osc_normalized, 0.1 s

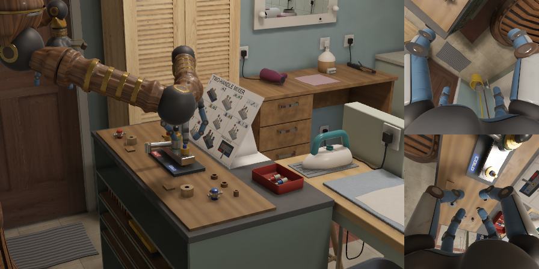R 628 -101 180, 1 0 -100, 93 -37 1, 54, tips 0 -36 178, 37 0 179, 0 37 179, -37 0 179. L 342 486 283, 0 0 -100, 0 -100 0, 195, tips 0 110 179, 110 0 179, 0 -110 179, -110 0 179. Base. Camera -132 -1830 884, 40 85 -35, 90 -43 -1

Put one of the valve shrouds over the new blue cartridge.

[-0.045, -0.110, -0.016, 0.001, -0.010, 0.265, 0.45, 0.000, 0.000, 0.000, 0.000, 0.000, 0.000, 0.000, 0.000, 0.000, 0.000, 0.000, 0.000, 0.000, 0.000, 0.000, 0.000, 0.000, 0.000, -1.00, 0.000, 0.000, 0.000, 0.000, 0.000, 0.000, 0.000, 0.000, 0.000, 0.000, 0.000, 0.000, 0.000, 0.000, 0.000]
